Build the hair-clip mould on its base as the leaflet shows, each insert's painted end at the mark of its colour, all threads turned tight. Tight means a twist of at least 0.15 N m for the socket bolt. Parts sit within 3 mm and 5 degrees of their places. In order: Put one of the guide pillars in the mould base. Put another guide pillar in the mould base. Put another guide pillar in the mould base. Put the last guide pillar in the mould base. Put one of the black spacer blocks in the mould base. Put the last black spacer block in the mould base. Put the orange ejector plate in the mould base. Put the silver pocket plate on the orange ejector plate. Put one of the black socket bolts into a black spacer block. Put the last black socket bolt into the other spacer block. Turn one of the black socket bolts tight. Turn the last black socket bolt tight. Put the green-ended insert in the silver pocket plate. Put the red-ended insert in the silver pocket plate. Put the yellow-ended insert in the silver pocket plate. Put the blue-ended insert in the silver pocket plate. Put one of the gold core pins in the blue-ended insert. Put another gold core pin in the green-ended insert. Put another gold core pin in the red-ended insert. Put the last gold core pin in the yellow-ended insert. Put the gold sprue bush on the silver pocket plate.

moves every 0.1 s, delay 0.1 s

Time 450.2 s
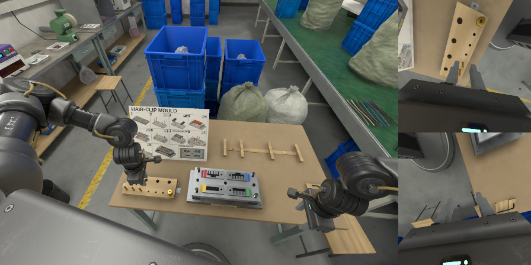C549 R590657288500600500520500598052e642559274 L436670325500600500505500400026e383567330

L484528498e489514489
L496521500e500511498
L501509501500500500500e502504501
hold
hold
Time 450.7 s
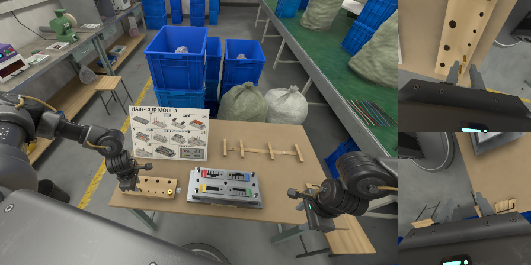C549 R590657288500600500520500598052e641559274 L429680324500600500505500400026e381571327

hold
hold
L500509501
L501517502
L501519501
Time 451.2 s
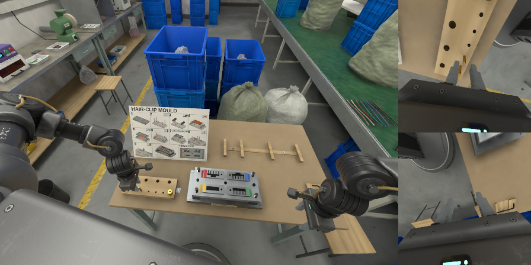C549 R590657288500600500520500598052e641559274 L429682324500600500505500400026e382574327

L500514501
L499508500
hold
hold
hold
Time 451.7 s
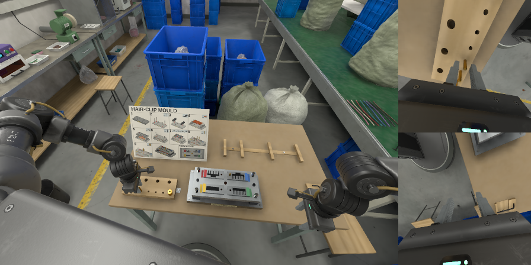C549 R590657288500600500520500598052e641559274 L429687325500600500505500400026e383576327

L501500500500500500474
hold
hold
hold
hold
hold
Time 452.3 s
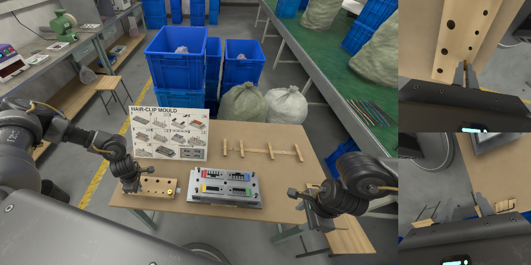C549 R590657288500600500520500598052e641559274 L430687325500600500505500400007e383576327

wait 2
L500494500
L500487500
L500482500
L500479500
L502470499
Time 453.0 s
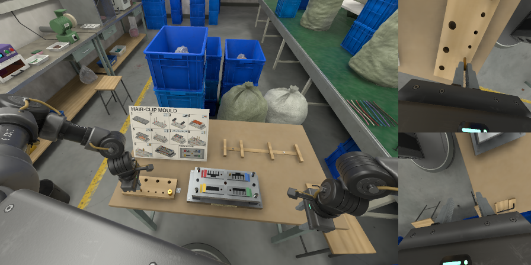C549 R590657288500600500520500598052e641559274 L430680325500600500505500400007e381572327

L508463499
L524465499e517482517
L541473498e539488530
L552482497e553495535
L557487497e560500533
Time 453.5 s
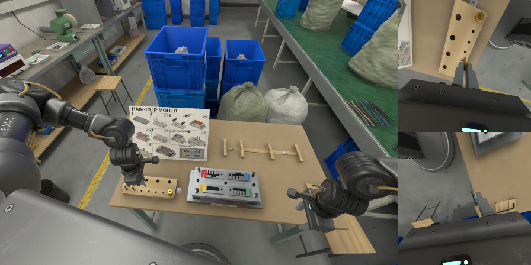C549 R590657288500600500520500598052e642559274 L444666324500600500505500400007e393565337

L558490497e564498530
L556491497
L557490497
L557491496
L557491497
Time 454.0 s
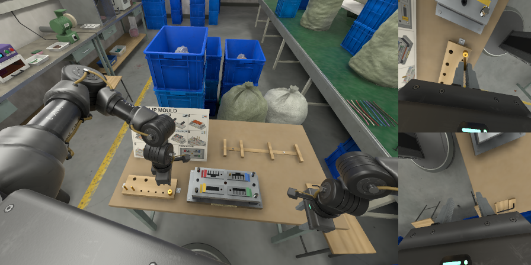C549 R590657288500600500520500598052e642559274 L474660323499600500505500400007e426564348

L557491497
L556490497500500499500e556493500
L556490496e555491497
L556490497
L556491497
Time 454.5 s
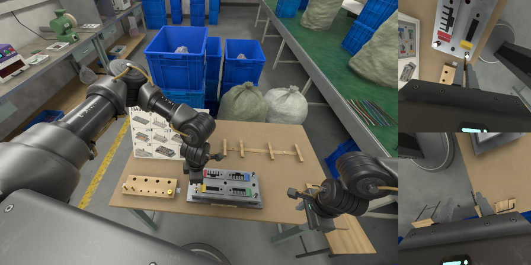C549 R590657288500600500520500598052e641559274 L503655321500600500506500400007e456561348

L556491497e551489488
L556492497e555483484
L555499497e552491481
L549509497
L532520498
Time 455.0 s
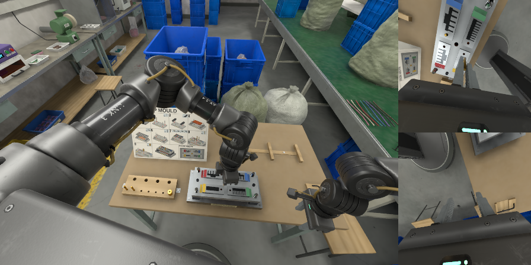C549 R590658288500600500520500598052e641560274 L531655320500600500505500400007e481558340

L512526500e512525492
L501520501e500520498
hold
hold
hold
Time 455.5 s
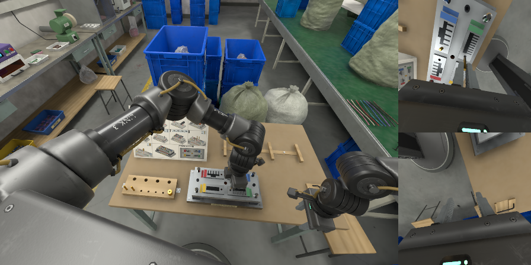C549 R590657288500600500520500598052e642559274 L535662320501600500505500400007e484564338

hold
hold
hold
L499501500
L500503499
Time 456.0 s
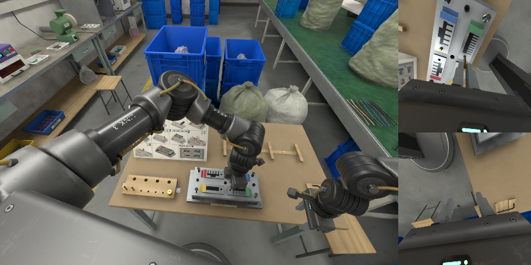C549 R590657288500600500520500598052e641559274 L535662320500600500506500400007e484564338

L500504499
L500505500
L500506500
L500506500
L500506500
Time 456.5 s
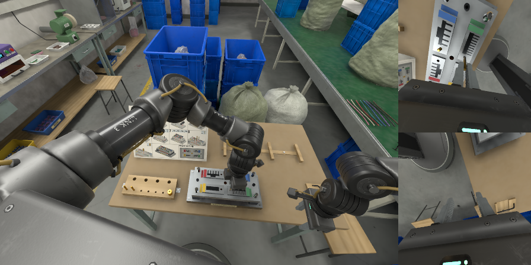C549 R590657288500600500520500598052e641559274 L535665320500600500506500400007e484566338

L500506500
L500506500
L500505500
L499505500
L499506500
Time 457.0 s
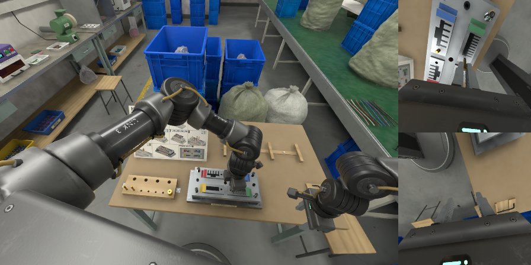C549 R590657288500600500520500598052e641559274 L535668320500600500505500400007e484568337

L499506500
L500506500
L500506500
L500506500
L500506500
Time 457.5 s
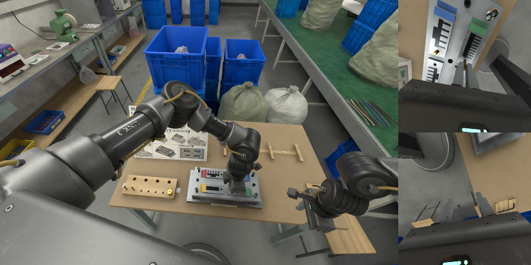C549 R590657288500600500520500598052e641559274 L535671320500600500506500400007e485571336

L500506500
L500505500
L500505500
L499506500
L499506500
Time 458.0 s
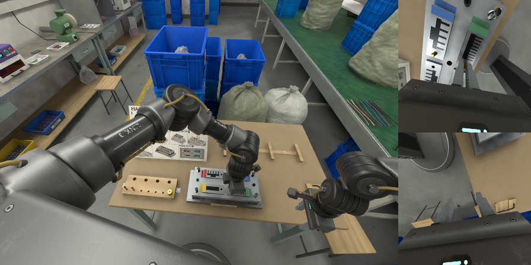C549 R590657288500600500520500598052e641559274 L535674320500600500506500400007e485573336

L500506500
L500506500
L500505500
L500503500
hold
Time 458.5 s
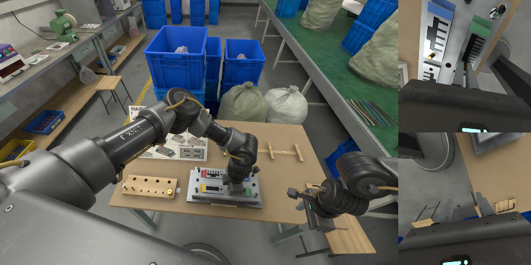C549 R590657288500600500520500598052e641559274 L535677320500600500505500400007e485575335

hold
L500500500500500500519
hold
hold
hold
hold
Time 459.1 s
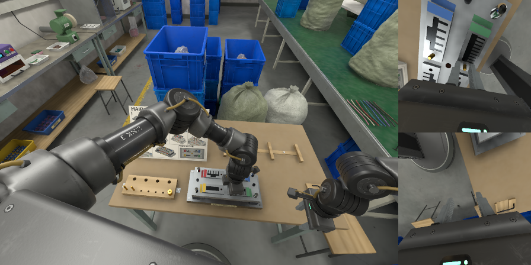C549 R590657288500600500520500598052e641559274 L535677320500600500505500400026e485575335

hold
hold
L499488499
L499471500
L489462501
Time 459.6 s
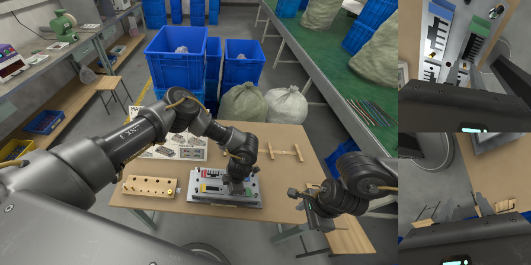C549 R590657288500600500520500598052e641559274 L535672320500600500505500400026e484571336

L472465501
L456479502
L447493503
L441502504
L441504503
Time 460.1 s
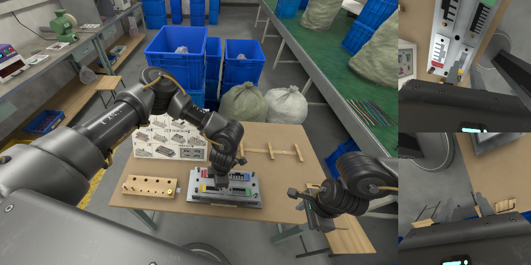C549 R590657288500600500520500598052e642559274 L513662321501600500505500400026e465565345

L443504503500500501500
L443504502e451499508
L442504503e446498506
L443503503e444498503
L442504503e442499499
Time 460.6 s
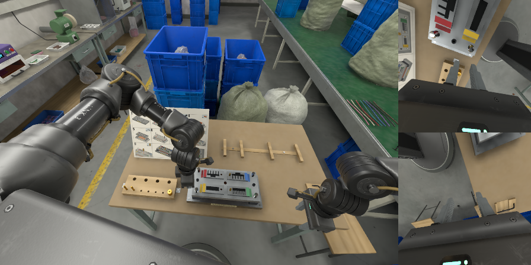C549 R590657288500600500520500598052e641559274 L483664322500600500506500400026e438565349

L443504503
L443504503
L443504502
L442504502
L442504503
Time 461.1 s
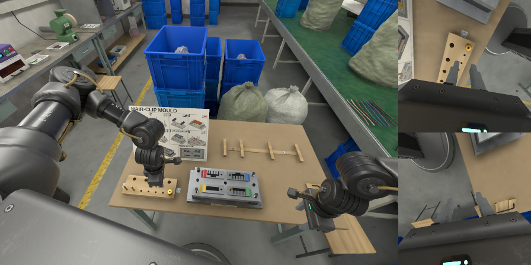C549 R590657288500600500520500598052e641559274 L454666323500600500505500400026e405565342

L442504503e432501466
L442504503e435501460
L445509503e445501460
L450517503e456501464
L464525502
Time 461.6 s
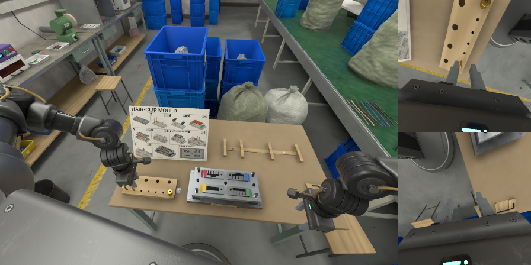C549 R590657288500600500520500598052e642559274 L425671325500600500506500400026e376565324

L482529502
L494523501
L500511500
L501502500
hold
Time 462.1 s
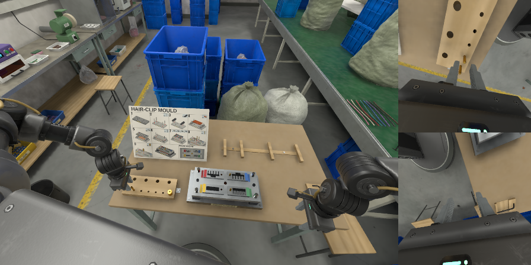C549 R590657288500600500520500598052e641559274 L420680325500600500505500400026e373569321

hold
hold
L501508501
L502516502
L501519501
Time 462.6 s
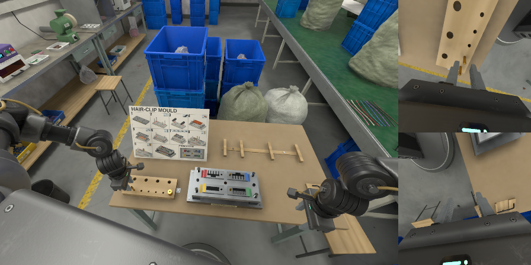C549 R590657288500600500520500598052e641559274 L420683325500600500506500400026e375571322

L500514500
L499508499
hold
hold
hold
L501500500500500500474
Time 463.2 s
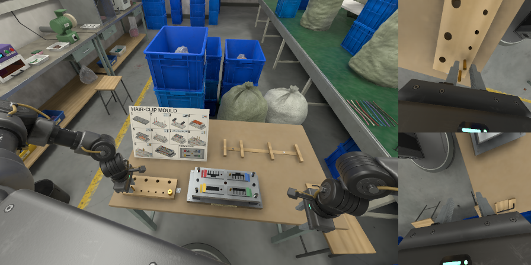C549 R590657288500600500520500598052e641559274 L420687325500600500505500400026e376574322

hold
L500500500
hold
hold
hold
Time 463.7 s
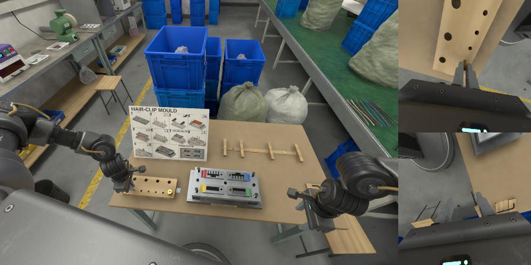C549 R590657288500600500520500598052e641559274 L421687325500600500506500400007e376574322

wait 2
L500494500
L500488500
L500482500
L501479500
L503469500
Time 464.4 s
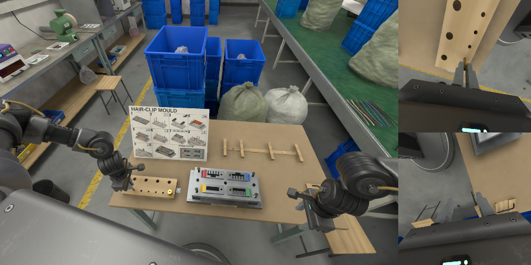C549 R590657288500600500520500598052e641559274 L421681325500600500505500400007e374570321

L508462501e498478503
L523464503
L541472505
L553482506
L557488507
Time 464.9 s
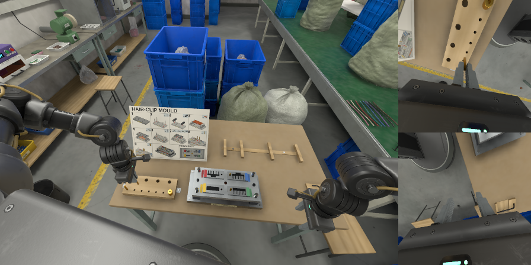C549 R590657288500600500520500598052e642559274 L435665327500600500506500400007e384563331

L558491507e558498536
L557491506e559496531
L556490506e559496525
L556490506e557495520
L557491507e557495516
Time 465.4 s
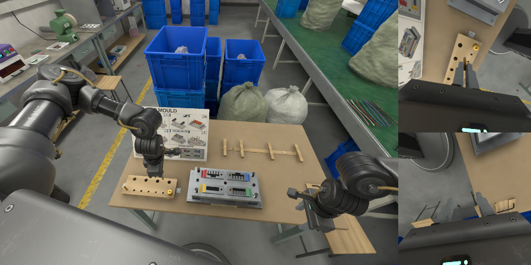C549 R590657288500600500520500598052e642559274 L465660331500600500506500400007e414562346

L558491507e556494512
L557491506
L557490506
L556490507
L557490507
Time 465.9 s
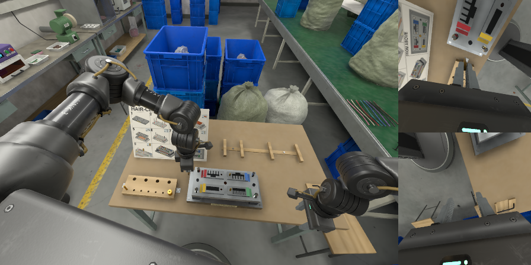C549 R590657288500600500520500598052e641559274 L494655335499600500506500400007e443559350

L557491507
L557492507
L555499506
L548508505
L532520503
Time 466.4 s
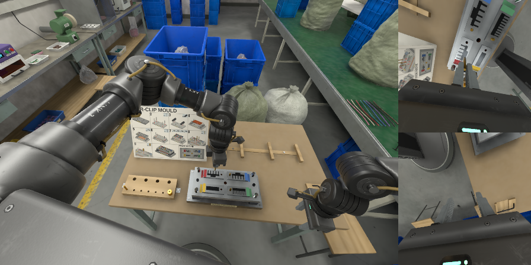C549 R590657288500600500520500598052e641559274 L522654338499600500506500400007e468559345

L514527502
L501520501
L498508501
hold
hold
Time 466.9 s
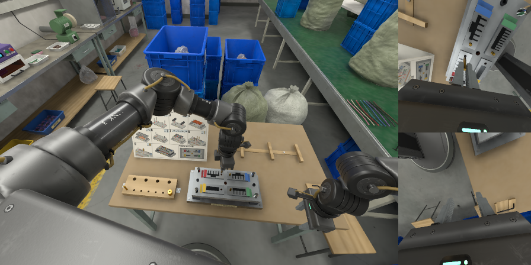C549 R590657288500600500520500598052e642559274 L526661339500600500506500400007e473565343

hold
hold
L500500500
L500501499
L501502498
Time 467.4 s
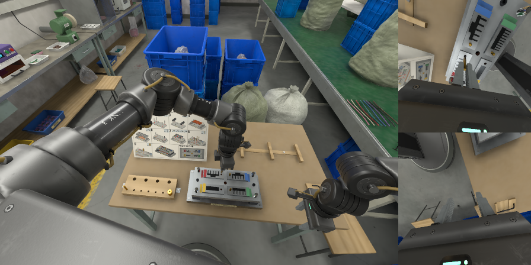C549 R590657288500600500520500598052e641559274 L526662339500600500506500400007e473565343

L501504499
L500505500
L500506500
L499506500
L499506499
